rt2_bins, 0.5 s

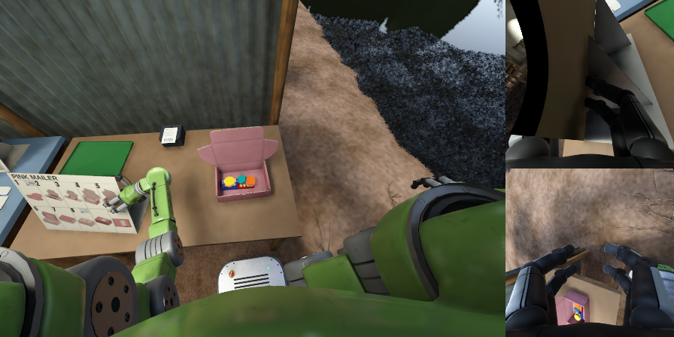R 247 -577 325, 47 -17 -87, -88 0 -47, 43, tips 18 -30 146, 18 30 147, -18 30 147, -18 -29 147. L 442 530 141, -14 90 -40, 86 -9 -50, 0, tips 19 -1 144, 18 -14 144, -18 -16 144, -18 -3 142. Base. Camera 99 -10 855, 52 -7 -85, -14 -99 0

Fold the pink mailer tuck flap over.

0 128 128 128 128 128 128 167 128 128 128 128 128 128 128 128 128 128 128 128 124 128 128 146 127 108 255 128 143 138 128 105 139 128 104 140 128 146 140 128 128 128
